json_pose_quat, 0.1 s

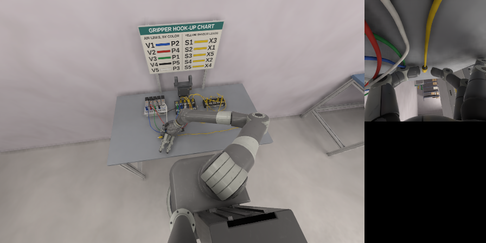R 434 236 861, -11 68 -72, -99 -3 13, 23, tips 0 -23 157, 30 121 161, 0 23 160, -30 124 157. Base. Camera 6 146 1763, 51 -8 -86, -15 -99 0
{"arm": {"position": [0.434, 0.236, 0.861], "rotation": [0.212, -0.648, 0.665, 0.304], "gripper": 0.023, "thumb": [0.000, -0.023, 0.157], "index": [0.030, 0.121, 0.161], "middle": [0.000, 0.023, 0.160], "ring": [-0.030, 0.124, 0.157]}, "base": [0.000, 0.000, 0.000]}

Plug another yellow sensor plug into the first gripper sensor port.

{"arm": {"position": [0.433, 0.235, 0.857], "rotation": [0.210, -0.647, 0.666, 0.307], "gripper": 0.024, "thumb": [0.000, -0.025, 0.158], "index": [0.030, 0.127, 0.155], "middle": [0.000, 0.022, 0.160], "ring": [-0.030, 0.125, 0.157]}}
